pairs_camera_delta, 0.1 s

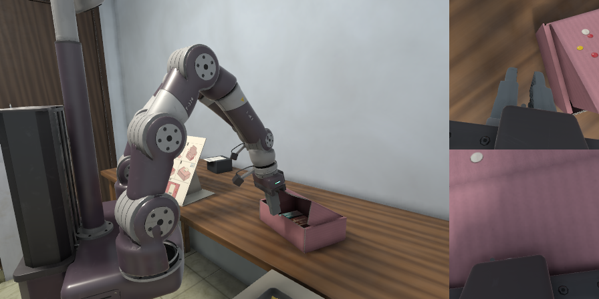R 151 180 791, 25 92 29, 41 17 -90, 0. L 173 95 1013, 49 86 16, -4 20 -98, 18. Base. Camera 446, -3 -98 -20

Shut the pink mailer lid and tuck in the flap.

R: position x=-2 y=+4 z=-1 rotation rx=-0.2 ry=+0.0 rz=+0.1 | L: position x=+33 y=+0 z=+14 rotation rx=+3.4 ry=+9.0 rz=+0.3 grip=-5 | base forward=+0 left=+0 turn_left=+0.0
